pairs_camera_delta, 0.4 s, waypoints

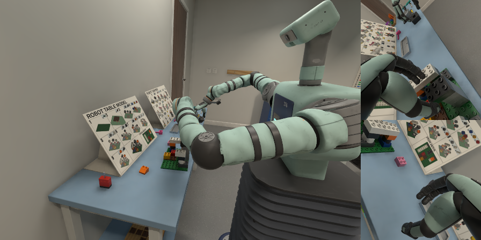R 120 -9 1093, -5 94 33, -97 3 -23, 45, tips 12 10 104, 18 68 105, 3 68 105. L 21 82 813, -2 94 33, -1 33 -94, 46, tips 13 -10 105, 18 -69 105, 4 -69 105. Base. Camera 483, 5 -94 -33

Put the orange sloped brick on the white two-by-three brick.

R: position x=+0 y=+0 z=+0 thumb thumb_x=+0 thumb_y=+0 thumb_z=+0 index index_x=+0 index_y=+0 index_z=+0 middle middle_x=+0 middle_y=+0 middle_z=+0 | L: position x=-93 y=+7 z=-53 rotation rx=+1.5 ry=-25.8 rz=-8.6 grip=-1 thumb thumb_x=+0 thumb_y=+0 thumb_z=+0 index index_x=+0 index_y=+0 index_z=+0 middle middle_x=+0 middle_y=+0 middle_z=+0
